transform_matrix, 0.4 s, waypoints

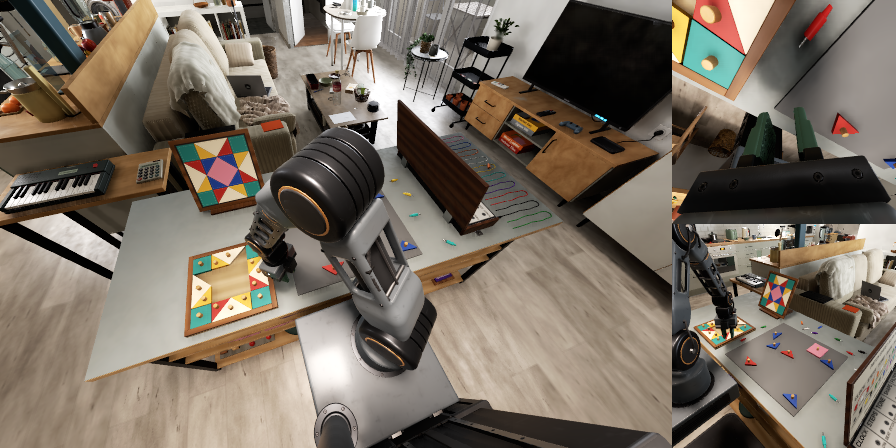R 326 191 95, -7 -6 -100, 74 -68 -1, 26. Base. Camera 8 142 736, 55 -20 -81, -34 -94 0
matrix: 0.674 0.736 -0.067 0.326 0.733 -0.677 -0.063 0.191 -0.092 -0.006 -0.996 0.095; gripper: 0.026
base: 0.000 0.000 0.000

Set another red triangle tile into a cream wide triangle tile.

matrix: 0.874 0.465 -0.141 0.328 0.458 -0.885 -0.078 0.053 -0.161 0.003 -0.987 0.068
